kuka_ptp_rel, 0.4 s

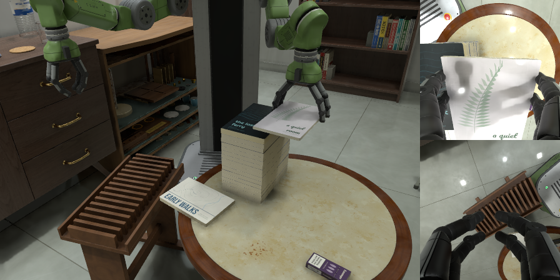R joints 28 -6 76 42 120 147 -46, 477 -410 795, 0 0 -100, -75 67 0, 15, tips 18 -16 146, 18 16 146, -18 15 147, -18 -15 147. L joints 11 -23 58 79 62 -150 -67, 432 268 726, 2 0 -100, 46 89 1, 126, tips 19 73 146, 18 -72 147, -18 -72 147, -18 72 146. Torso joints 570. Base. Camera 1378 157 1150, -86 -15 -49, -15 99 -4

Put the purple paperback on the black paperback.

R: PTP_REL {A1 -0.06, A2 0.42, A3 -2.00, A4 1.56, A5 -0.06, A6 0.04, A7 0.01}
R: GRIP(15.5)
L: PTP_REL {A1 -14.56, A2 -13.30, A3 8.76, A4 3.18, A5 -4.10, A6 4.31, A7 13.56}
L: GRIP(113.3)
SET_torso({t1 4.6})
